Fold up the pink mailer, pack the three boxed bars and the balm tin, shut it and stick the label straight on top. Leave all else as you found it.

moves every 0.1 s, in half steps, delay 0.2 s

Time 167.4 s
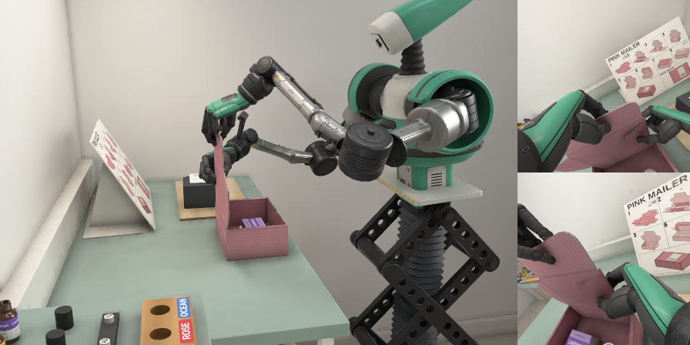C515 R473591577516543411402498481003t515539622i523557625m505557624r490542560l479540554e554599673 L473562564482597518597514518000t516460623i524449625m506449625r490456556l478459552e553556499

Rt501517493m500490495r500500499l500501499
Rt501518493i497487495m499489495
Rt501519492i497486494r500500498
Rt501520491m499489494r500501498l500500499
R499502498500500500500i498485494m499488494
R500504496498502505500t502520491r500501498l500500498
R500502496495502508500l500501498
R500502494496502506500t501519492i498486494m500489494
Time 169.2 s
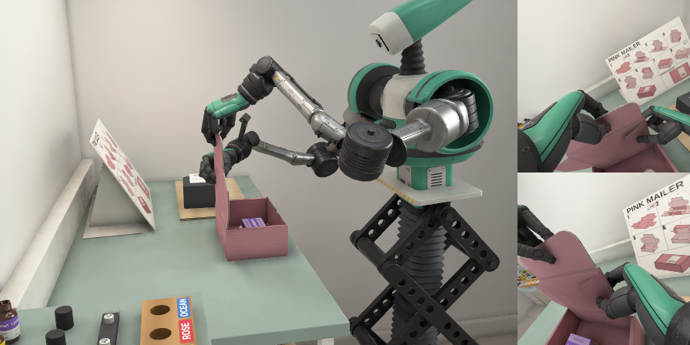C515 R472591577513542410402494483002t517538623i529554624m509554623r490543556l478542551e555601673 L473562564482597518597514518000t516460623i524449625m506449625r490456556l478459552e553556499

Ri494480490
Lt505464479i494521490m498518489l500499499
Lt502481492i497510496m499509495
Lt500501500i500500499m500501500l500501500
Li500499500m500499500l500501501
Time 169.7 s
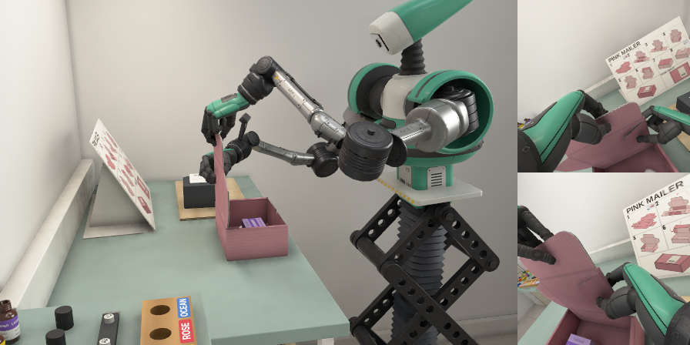C515 R473591577512541410402494484002t515538623i524555625m509554623r490543556l478542551e555601673 L473562564482597518597514518000t516460623i524448626m506449625r490456556l478458551e553556499

L499520498t500501500i500498500m500498500
Lt500501500i500498500m500498500
Rt504535481m496484491r499501499 Lt500502500i500497500m500497500
Lt500505500i500494500m500494500r500501502l501501502
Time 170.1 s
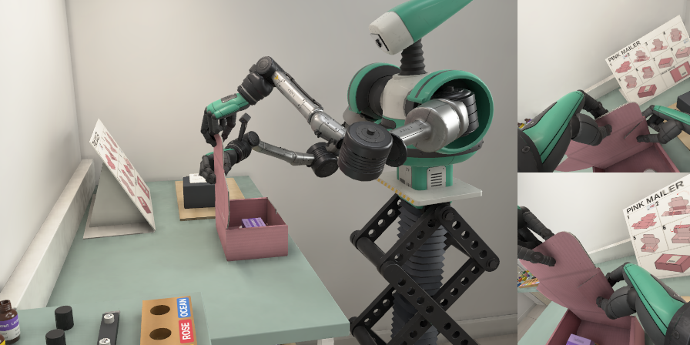C515 R473591577512541410402493484002t515538623i524555625m509554623r490543556l478542551e555601673 L473562564483597517597514518001t516463624i524446626m506447625r490456555l478459552e553555499

Lt499505500r500503508l502502503
Lt499502500r500505510l501501505
Lt500499500r500503513
L504504499504498499500r499501511l500501503
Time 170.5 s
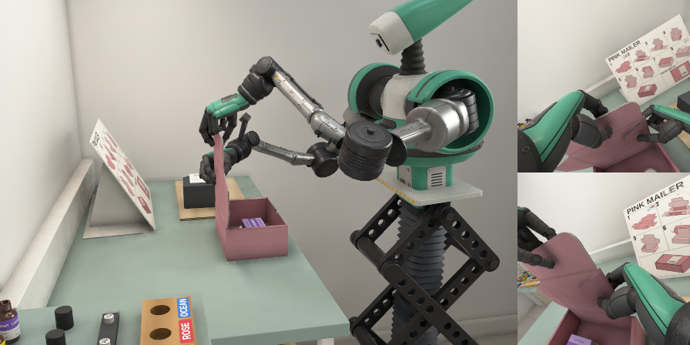C515 R473590577512541410402493484002t514538623i523555625m504554624r489543556l478542551e555601673 L473562564482597517597515518011t515468624i524441626m506441625r490458557l479461554e553555499

L513478501503498501500t500500501i500501500r499499510l500500503
L513470501t500496501i500506500m500504501r500499502
L508476499t500496500i500501500m500500501r500499498
Lt500494500m500499500
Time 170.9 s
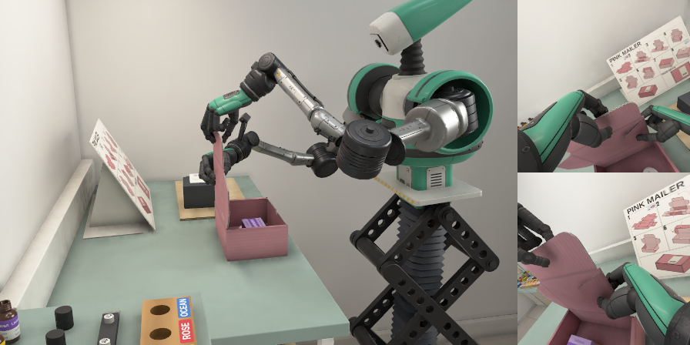C515 R472590576513541410402493483002t514538623i523555625m504554624r489543556l478542551e555601672 L475558564481597517597515519010t515466625i524441626m506441625r490460570l478461559e552554499

Lt500494499r500500498
R498502501500500496500t504528487i497482492m501486492 L498500501500500504500t500495500
R494502500501500491500t503524490i497484493m501488493 L493504498499500509500t500499500i500502500m500501500
R490502497503500486500i495485493 L493506498497500514500t501489496i499508498m500507497r500500498l501500499
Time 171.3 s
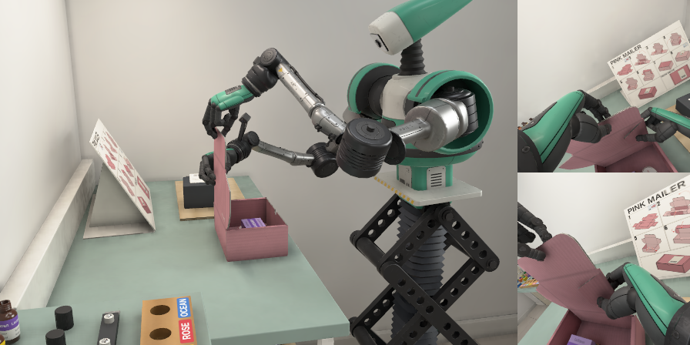C515 R472590576513541410402493483002t514538623i523555625m504555624r489543556l478542551e555601672 L475557564481597517597515519004t515460624i524441626m506440625r490460567l478461559e552554499

R488500496503500484500t502530486i492485493m504487493 L495508498496500518500t503475488i497515495m499515494r500500497l501500497
R487502499504500483500t503528487i496485493m503488493 L500510500497500520500t505463478i495521490m499519490r500500497
R487502499504502483500t503531485i498483492m500486492 L505514502497500520500t506464477i495522489m499518490r500500497l501500497
R489502498502502489500t504535481i498482491 L514520503497500520500m500518490r500500497l501499498
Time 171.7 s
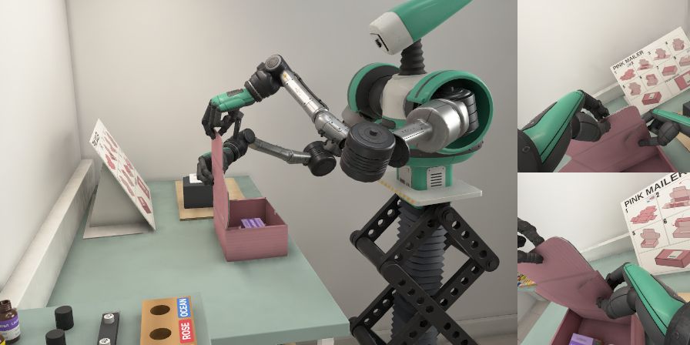C515 R471591576517541410402504483002t514537623i521554625m508554624r489543556l478542551e552599671 L473558564470594515595527519000t515456623i524443626m506444624r490460564l479461557e554555497

R493502498t504537480m496485492 L526526507496500523500t504465479i491520490l500500498
R496502500499500498500m496485491 L533536507496500518500t502483492i497510496m501509496r500500499l500500499
Rt505538479 L533546507497500514500t500502501i503501500m499500500r500500502l500501501
Rt507538479i494485492m500483490 L527556505497500510500t501503501i502500500m499500500r500500502e525524482
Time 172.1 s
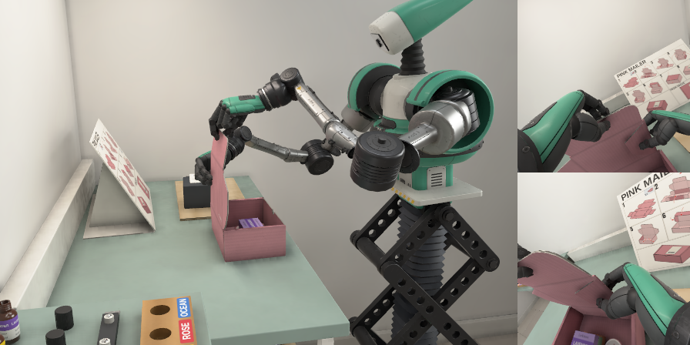C515 R470591576519541411402510483002t513537624i525551624m506554624r489543556l478542551e550598670 L477559565454588513588544518000t516455623i525443626m504444624r490460561l479460555e558559494

L521562505498500505500t500502501i501502499m500502499
L517556504498500505500t500502500i500502499m500501499
Rt510539478i493488493m500482489 L511566502500500504500t500501500i500504499m500503499
L504562500500500504500t500508500i500497499m500498499r500500502l500500501
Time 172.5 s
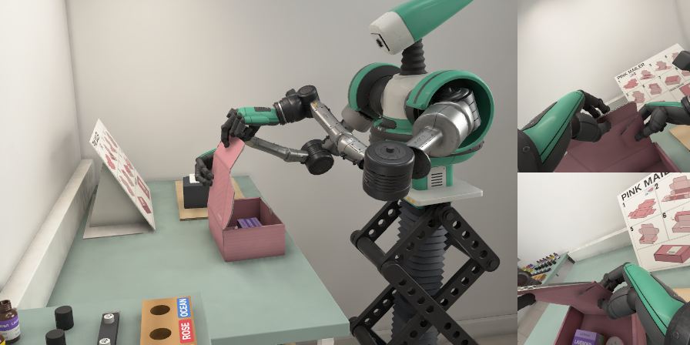C515 R470591576520541411402511483001t511536624i527549623m505555624r489543556l478542551e550598670 L484566566446583511584552517002t517457623i529440626m503440625r490460561l479461556e562563490

L499562498499500503500t499513500i497493499m501495499r500500503l500500502
L490566497499500498500t498513500i496493499m501497499
Rt510538479i492486492 L483564496499500498500t498510499i494495499m502501499l501500502
L480560497501500497500t499505500i495498500m502505501r500500501
